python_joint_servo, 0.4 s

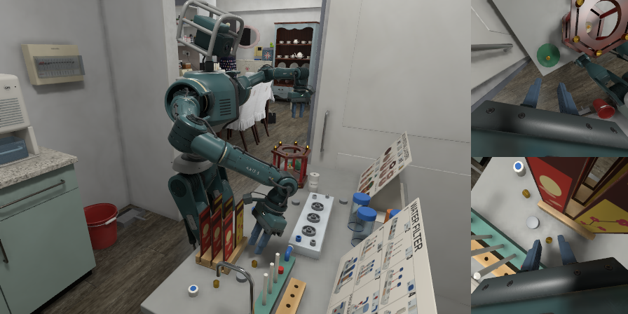R joints 86 61 -115 86 84 -84 -16, 403 -452 890, -29 -26 -92, -68 73 1, 33. L joints 130 76 -119 120 -77 94 -8, 360 340 1112, 0 0 -100, -76 -65 0, 33. Torso joints 466. Base. Camera 592 -1092 1436, -35 86 -37, 93 38 1
right.servo_j([1.509, 1.068, -2.002, 1.501, 1.459, -1.472, -0.279])
right.gripper.move(0.033)
left.servo_j([2.277, 1.330, -2.081, 2.097, -1.346, 1.648, -0.134])
left.gripper.move(0.033)
torso.move(0.466)
base.move(0.000, 0.000, 0.000)

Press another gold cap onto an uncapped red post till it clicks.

right.servo_j([1.451, 1.036, -2.007, 1.442, 1.443, -1.424, -0.285])
